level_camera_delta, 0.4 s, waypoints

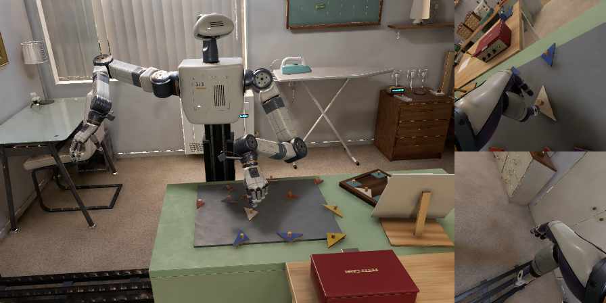R -619 663 1454, 0 100 0, -67 0 -74, 96, tips 15 -12 123, 21 106 124, 4 106 125, -13 107 122, -28 104 102. L 61 775 1212, 0 100 0, -31 0 95, 12, tips 15 -27 125, 15 -66 126, 7 -43 74, -10 -40 66, -22 -39 59. Base. Camera 1684, -2 42 91, 100 4 0

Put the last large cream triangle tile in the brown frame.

R500500500 L496502501500496500499t500500500i500500500m500500500r500500500l500500500 B500500500
